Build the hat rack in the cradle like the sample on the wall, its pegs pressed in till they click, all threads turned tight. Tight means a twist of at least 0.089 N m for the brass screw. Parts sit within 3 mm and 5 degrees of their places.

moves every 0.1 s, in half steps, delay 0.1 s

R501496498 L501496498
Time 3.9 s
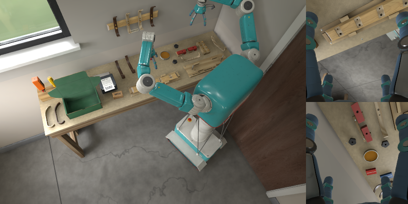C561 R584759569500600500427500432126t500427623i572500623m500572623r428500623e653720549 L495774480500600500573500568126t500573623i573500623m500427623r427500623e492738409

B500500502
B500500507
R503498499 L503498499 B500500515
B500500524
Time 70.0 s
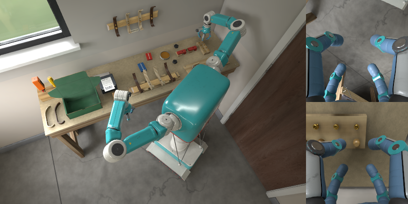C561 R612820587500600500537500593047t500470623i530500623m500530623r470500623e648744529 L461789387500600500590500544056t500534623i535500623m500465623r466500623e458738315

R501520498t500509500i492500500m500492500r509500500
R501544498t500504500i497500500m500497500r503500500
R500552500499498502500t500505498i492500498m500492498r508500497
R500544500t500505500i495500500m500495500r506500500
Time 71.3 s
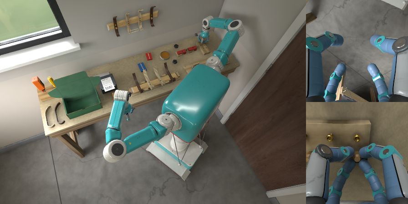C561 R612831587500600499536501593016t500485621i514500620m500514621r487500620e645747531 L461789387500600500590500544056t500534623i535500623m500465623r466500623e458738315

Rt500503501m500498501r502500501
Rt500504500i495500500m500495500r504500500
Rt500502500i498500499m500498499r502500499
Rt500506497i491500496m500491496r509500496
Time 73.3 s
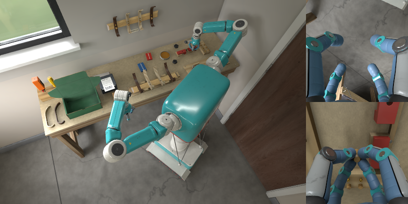C561 R584819551500600500536500593009t500489622i511500622m500511622r489500622e648742527 L461789387500600500590500544056t500534623i535500623m500465623r466500623e458738315

R427498399
R427498399e428518542
R426496401
R426496401
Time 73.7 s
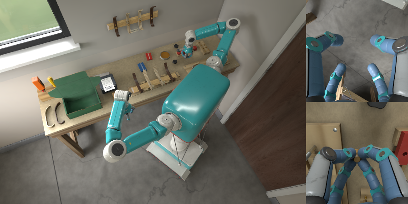C561 R568819529500600501537499593009t500489622i511500622m500511622r489500622e637746536 L461789387500600500590500544056t500534623i535500623m500465623r466500623e458738315

R427498399
R426498401
R428498402499500502500e366520517
R433496409e371516504
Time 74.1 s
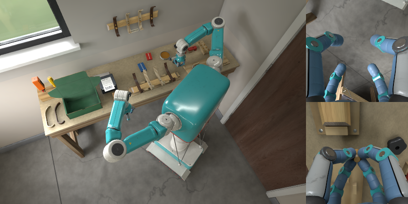C561 R551819508500600501537499593009t500489622i511500622m500511622r489500622e612752544 L461789387500600500590500544056t500534623i535500623m500465623r466500623e458738315

R448496426e395514495
R465498447e425508491
R482498472
hold
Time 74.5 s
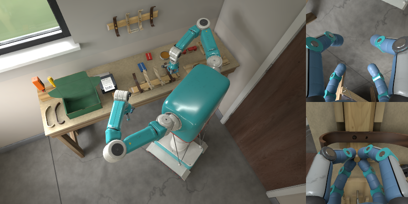C561 R539819492500600501537499593009t500489622i511500622m500511622r489500622e589754544 L461789387500600500590500544056t500534623i535500623m500465623r466500623e458738315

R501498498
hold
R501502498t500512493i479500487m500480487r520500488
R500516500t500516491i475500483m500476483r524500484
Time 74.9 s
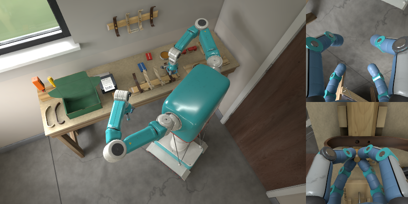C561 R538819491500600500537500593009t500489622i511500622m500511622r489500622e587754543 L461789387500600500590500544056t500534623i535500623m500465623r466500623e458738315

R500530500t500516490i475500482m500475482r525500483
R500530500
R500522500
R500516500
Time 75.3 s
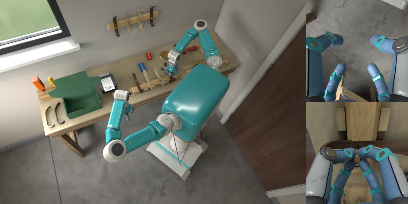C561 R538824491500600500537500593008t500489622i511500622m500510622r490500622e586758543 L461789387500600500590500544056t500534623i535500623m500465623r466500623e458738315

R500510500
R501506498
hold
hold
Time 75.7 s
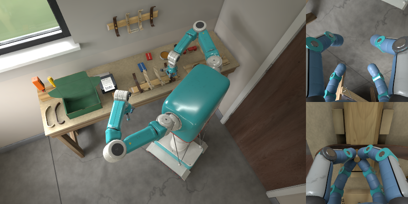C561 R538827491500600500537500593008t500489622i511500622m500510622r490500622e586760543 L461789387500600500590500544056t500534623i535500623m500465623r466500623e458738315

R502496496
hold
R501498498
R502508501
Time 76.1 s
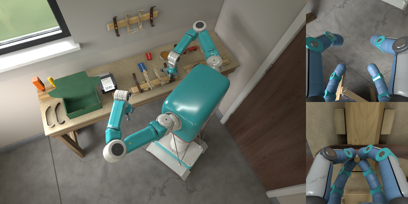C561 R538827491500600500537500593008t500489622i511500622m500510622r490500622e586760543 L461789387500600500590500544056t500534623i535500623m500465623r466500623e458738315

R503514499
R501510498
hold
hold
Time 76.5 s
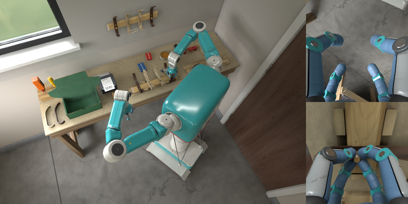C561 R538829491500600501537500593008t500489622i511500622m500510621r490500622e586761543 L461789387500600500590500544056t500534623i535500623m500465623r466500623e458738315

hold
Rt500508495i486500492m500487492r514500492
R500498500t500501500i499500500m500499500r501500500
Rt500499500i501500500m500501500r499500500
R500498500t500498500i502500500m500502500r498500500
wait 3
R501494498
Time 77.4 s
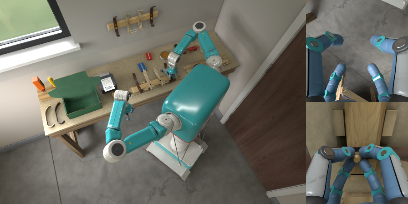C561 R538829491500600500537500593014t500486622i513500622m500513622r487500622e586761543 L461789387500600500590500544056t500534623i535500623m500465623r466500623e458738315

R501484498
R502474501
R502478501
Rt500499500i501500500m500501500r499500500
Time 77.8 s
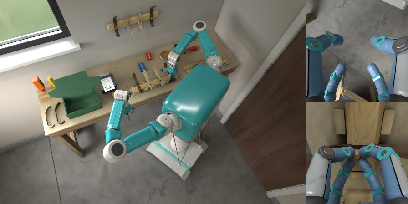C561 R538826491500600501537500593014t500486622i513500622m500513622r487500622e586760543 L461789387500600500590500544056t500534623i535500623m500465623r466500623e458738315

Rt500498501i502500501m500502501r498500501
hold
Ri502500501m500502501r498500501
Rt500499500
Rt500499500
R503498499
Rm500501500
hold
R501498498
